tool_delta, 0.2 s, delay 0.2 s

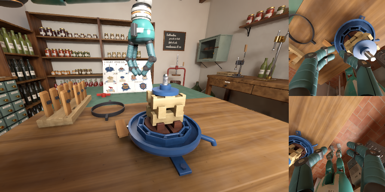R 370 -21 205, -1 100 0, 78 1 -63, 50, tips 0 -34 146, 12 33 147, -12 33 147. L -13 26 373, -2 100 0, 84 2 -54, 9, tips 0 14 145, 12 -12 147, -12 -13 147. Base. Head 24 17. Camera 242, 0 30 96, 100 0 0

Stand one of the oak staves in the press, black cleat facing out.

R500500500500500500501t500500500i500500500m500500500 L482464551497500454550t500525500i500474500m500475500 B500500500 E499500
